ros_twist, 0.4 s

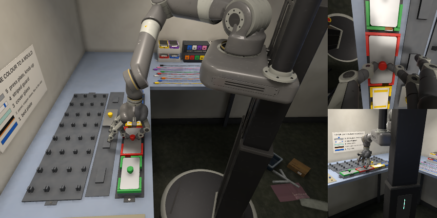R 409 165 54, 7 4 -100, 92 37 8, 23, tips 0 -23 176, 30 95 176, 0 23 178, -30 98 175. Base. Camera 82 784 712, 24 -77 -59, -95 -32 4

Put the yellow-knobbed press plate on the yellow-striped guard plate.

twist: {linear: {x: 0.022, y: -0.016, z: 0.067}, angular: {x: 0.00, y: 0.00, z: 0.00}}
gripper: {position: 0.036}
thumb: {thumb_x: 0.000, thumb_y: -0.016, thumb_z: 0.000}
index: {index_x: 0.000, index_y: 0.052, index_z: -0.029}
middle: {middle_x: 0.000, middle_y: 0.010, middle_z: 0.000}
ring: {ring_x: 0.000, ring_y: 0.043, ring_z: -0.027}
cmd_vel: {linear: {x: 0.000, y: 0.000}, angular: {z: 0.000}}
